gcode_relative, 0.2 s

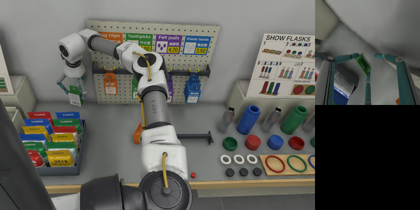R 730 13 126, 20 8 -98, 2 -100 -8, 58, tips 0 -37 199, 27 16 200, -31 20 200. Base. Camera -147 -108 925, 66 -21 -72, -22 -97 9

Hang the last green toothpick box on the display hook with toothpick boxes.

G91 G1 X-11.8 Y-1.3 Z41.0 A0.4 B1.3 C-4.9 S42.9
